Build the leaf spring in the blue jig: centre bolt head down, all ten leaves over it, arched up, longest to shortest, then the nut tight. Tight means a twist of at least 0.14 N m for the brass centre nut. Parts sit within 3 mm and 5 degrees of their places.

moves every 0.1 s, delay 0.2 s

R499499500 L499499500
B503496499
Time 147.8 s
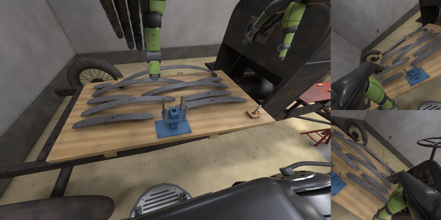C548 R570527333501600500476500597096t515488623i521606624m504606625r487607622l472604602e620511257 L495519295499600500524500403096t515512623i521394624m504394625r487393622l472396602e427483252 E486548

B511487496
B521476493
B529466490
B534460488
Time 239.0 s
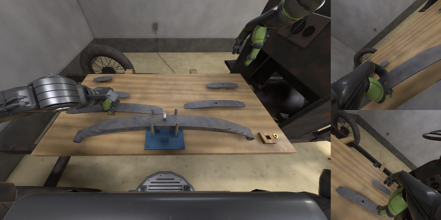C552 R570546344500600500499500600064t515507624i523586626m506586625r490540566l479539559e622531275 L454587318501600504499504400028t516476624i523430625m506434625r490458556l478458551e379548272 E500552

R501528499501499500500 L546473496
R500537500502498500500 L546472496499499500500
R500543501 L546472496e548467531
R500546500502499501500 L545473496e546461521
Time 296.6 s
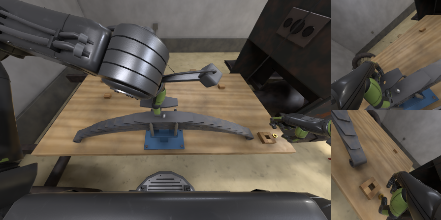C552 R624609301500600500466500594016t517526607i517569608m506543575r490540566l479539560e629564206 L497566303500600501500501400023t517479607i516426607m506455562r490457556l478458551e423512298 E500552

L506502488
L505504490
L503505493
L501505497
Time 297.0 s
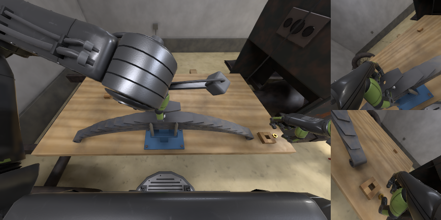C552 R624609301500600500466500594016t517526607i517569607m506543575r490540566l479539560e629564206 L500568298500600502500502400023t517479607i516426607m506455562r490457556l478458551e428511299 E500552

L500504499
L499503500
L499503500
L499503500
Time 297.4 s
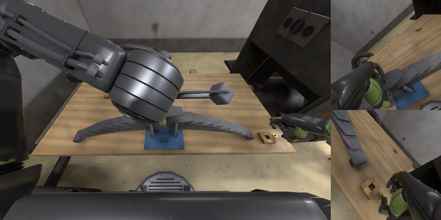C552 R624609301500600500466500594016t517526607i517569608m506543575r490540566l479539560e629564206 L501570297500600501500501400023t517479607i516426607m506455562r490457556l478458551e429511300 E500552

L499503500
L499503500
L499502500
L499501500
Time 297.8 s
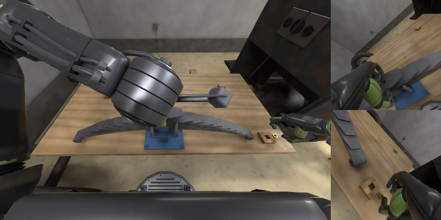C552 R624609301500600500466500594016t517526607i517569607m506543575r490540566l479539560e629564206 L500572297499600501500501400023t517479607i516426607m506455562r490457556l478458551e430512300 E500552

L499501500
hold
hold
hold
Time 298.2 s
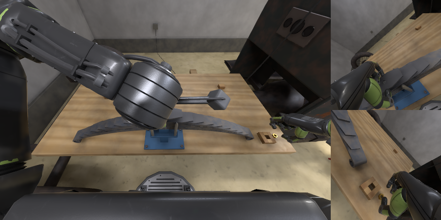C552 R624609301500600500466500594016t517526607i517569608m506543575r490540566l479539560e629564206 L500573297500600501500501400023t517479607i516426607m506455562r490457556l478458551e430513301 E500552

L499501500
L499503500500501500500
L499504500
L499504500
L499503500
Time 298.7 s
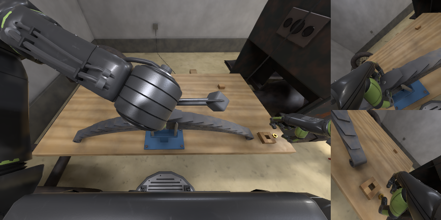C552 R624609301500600500466500594016t517526607i517569607m506543575r490540566l479539560e629564206 L501574297499600501499501400023t517479607i516426607m506455562r490457556l478458551e430513301 E500552

hold
hold
R501503500
R502507498500501500500
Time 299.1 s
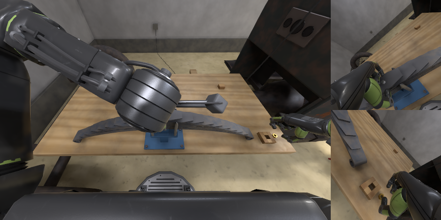C552 R624609301500600500466500594016t517526607i517569607m506543575r490540566l479539560e629564206 L501575297500600501499501400023t516479606i516426607m506455562r490457556l478458551e430514302 E500552

R502509498500502500500
R502510499
R501510499
R500509500
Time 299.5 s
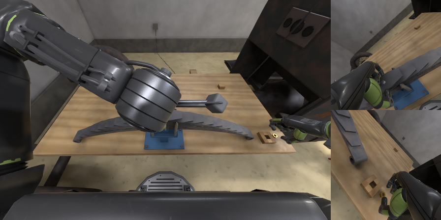C552 R625613301500600500467500595016t517526607i517569607m506543575r490540566l479539560e629564205 L501575297500600501499501400023t516479606i516426607m506455562r490457556l478458551e430514302 E500552

R499506500
R499504500e499505500
Re499505500
hold
